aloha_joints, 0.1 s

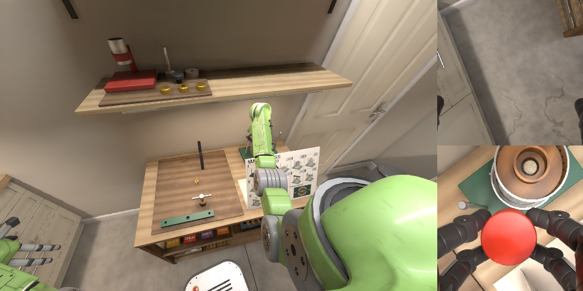R joints 23 17 52 44 132 116 -111, 615 -465 1084, 23 -27 -93, -69 -72 4, 30, tips 19 -24 145, 18 22 145, -18 22 145, -18 -24 146. L joints 50 -5 61 66 136 140 140, 421 539 1076, 27 6 -96, -49 -85 -19, 126, tips 18 74 147, 18 -74 147, -18 -74 147, -18 74 147. Torso joints 831. Base. Head -21 46. Camera 109 -28 1679, 65 -25 -72, -36 -93 0
[0.876, -0.083, 1.068, 1.146, 2.380, 2.440, 2.436, 1.00, 0.018, 0.074, 0.147, 0.018, -0.074, 0.147, -0.018, -0.074, 0.147, -0.018, 0.074, 0.147, 0.398, 0.304, 0.902, 0.776, 2.303, 2.025, -1.930, 0.23, 0.019, -0.024, 0.145, 0.018, 0.022, 0.145, -0.018, 0.022, 0.145, -0.018, -0.024, 0.146, 0.831, 0.000, 0.000, 0.000, -0.366, 0.802]

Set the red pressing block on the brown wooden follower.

[0.877, -0.084, 1.069, 1.147, 2.379, 2.440, 2.435, 1.00, 0.018, 0.074, 0.147, 0.018, -0.074, 0.147, -0.018, -0.074, 0.147, -0.018, 0.074, 0.147, 0.464, 0.559, 0.708, 0.628, 2.406, 1.894, -1.897, 0.11, 0.018, -0.009, 0.140, 0.018, 0.000, 0.137, -0.018, -0.001, 0.136, -0.018, 0.000, 0.137, 0.831, 0.000, 0.000, 0.000, -0.366, 0.802]
